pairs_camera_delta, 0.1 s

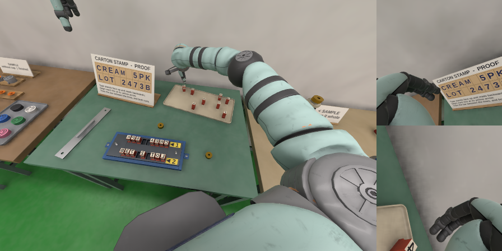R -24 -262 718, 18 55 81, -17 -80 58, 26, tips 13 20 104, 20 59 106, 5 59 105. L -249 -227 263, -5 59 81, 39 76 -53, 81, tips 13 10 103, 20 -89 104, 5 -89 105. Base. Head -23 47. Camera 505, 5 -59 -81

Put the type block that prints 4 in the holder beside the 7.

R: position x=-1 y=+5 z=+6 rotation rx=-0.1 ry=+0.0 rz=+0.0 grip=-1 thumb thumb_x=+0 thumb_y=+1 thumb_z=+0 index index_x=+0 index_y=+0 index_z=+0 middle middle_x=+0 middle_y=+0 middle_z=+0 | L: position x=+0 y=+0 z=+0 thumb thumb_x=+0 thumb_y=+0 thumb_z=+0 index index_x=+0 index_y=+0 index_z=+0 middle middle_x=+0 middle_y=+0 middle_z=+0 | base forward=+0 left=+0 turn_left=+0.0
